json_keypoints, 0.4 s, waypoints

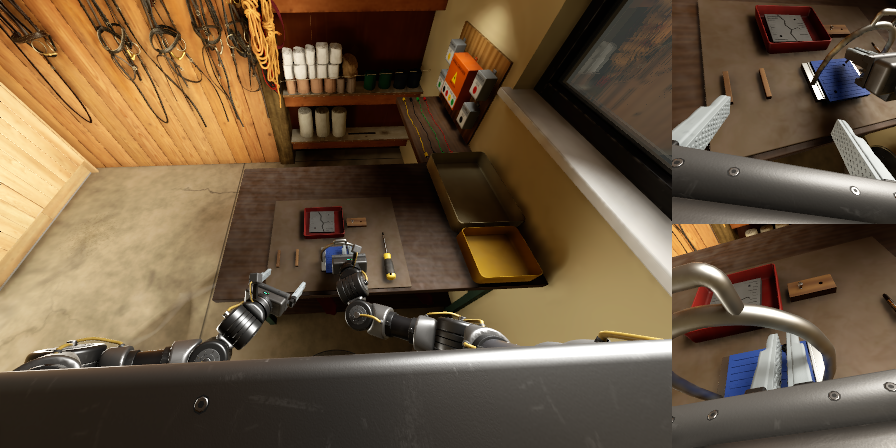R 534 -60 66, 89 0 -45, 1 -100 1, 8. L 399 144 119, 75 -33 -57, -40 -91 0, 110. Base. Head -2 55. Camera 122 -3 818, 57 -2 -82, -4 -100 0
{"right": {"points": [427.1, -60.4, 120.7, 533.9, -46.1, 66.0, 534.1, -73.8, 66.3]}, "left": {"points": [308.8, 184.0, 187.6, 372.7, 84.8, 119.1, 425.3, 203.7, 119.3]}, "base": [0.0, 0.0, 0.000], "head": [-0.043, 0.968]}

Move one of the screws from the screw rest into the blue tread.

{"right": {"points": [428.3, -60.4, 114.9, 535.2, -50.9, 60.3, 535.2, -70.9, 60.5]}}
